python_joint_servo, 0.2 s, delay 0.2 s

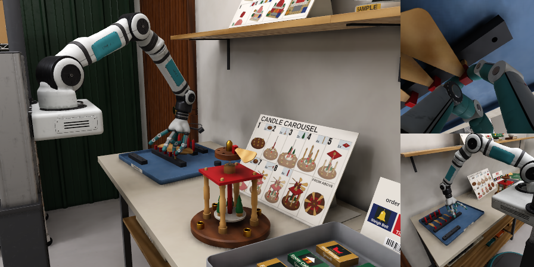R joints -27 57 84 6 53 -165, 534 268 63, -25 -4 -97, -96 -13 26, 158, tips 0 27 96, 12 -3 146, 69 94 130, -69 95 129, -12 -3 146. Torso joints 816. Base. Camera -14 -1262 506, 39 89 -22, 91 -41 -2
arm.servo_j([-0.474, 1.003, 1.464, 0.107, 0.919, -2.878])
arm.gripper.move(0.158)
arm.move_thumb(0.000, 0.027, 0.096)
arm.move_index(0.012, -0.003, 0.146)
arm.move_middle(0.069, 0.094, 0.130)
arm.move_ring(-0.069, 0.095, 0.129)
arm.move_little(-0.012, -0.003, 0.146)
torso.move(0.816)
base.move(0.000, 0.000, 0.000)

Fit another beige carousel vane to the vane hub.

arm.servo_j([-0.382, 0.807, 1.701, 0.051, 0.842, -2.520])
arm.move_index(0.006, -0.002, 0.143)
arm.move_middle(0.068, 0.095, 0.129)
arm.move_ring(-0.068, 0.095, 0.130)
arm.move_little(-0.007, -0.002, 0.144)
